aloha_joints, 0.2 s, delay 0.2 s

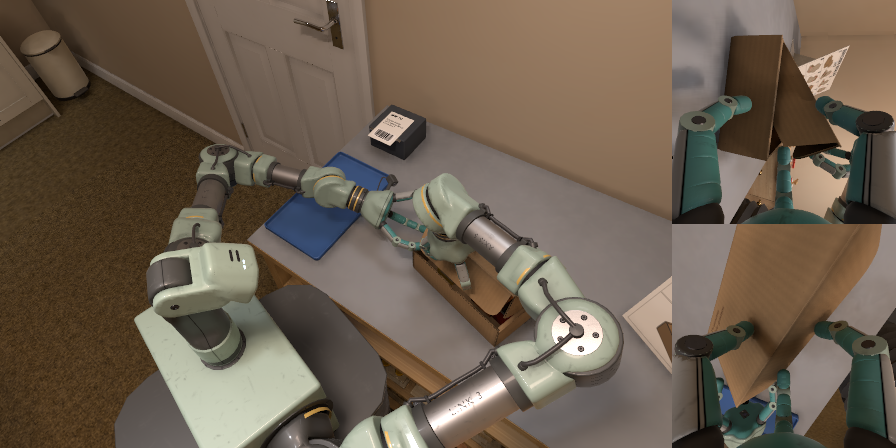R joints 110 19 -96 108 -118 103 58, 479 -33 145, 25 0 -97, -97 2 -25, 77, tips 0 -46 146, 40 24 146, -41 23 146. L joints 63 60 -77 120 -99 13 15, 510 96 98, 47 -85 -24, 54 6 84, 81, tips 0 48 146, 42 -25 147, -42 -24 147. Torso joints 246. Base. Camera 62 -367 978, 27 55 -79, 79 -59 -14
[1.092, 1.045, -1.349, 2.091, -1.728, 0.226, 0.261, 0.57, 0.000, 0.048, 0.146, 0.042, -0.025, 0.147, -0.042, -0.024, 0.147, 1.918, 0.338, -1.668, 1.887, -2.063, 1.790, 1.004, 0.54, 0.000, -0.046, 0.146, 0.040, 0.024, 0.146, -0.041, 0.023, 0.146, 0.246, 0.000, 0.000, 0.000]

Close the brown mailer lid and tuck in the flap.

[1.023, 1.040, -1.315, 2.029, -1.437, 0.222, -0.078, 0.57, 0.000, 0.048, 0.146, 0.043, -0.025, 0.146, -0.042, -0.024, 0.147, 1.918, 0.338, -1.669, 1.886, -2.064, 1.792, 1.004, 0.44, 0.000, -0.044, 0.146, 0.040, 0.023, 0.146, -0.038, 0.020, 0.146, 0.246, 0.000, 0.000, 0.000]
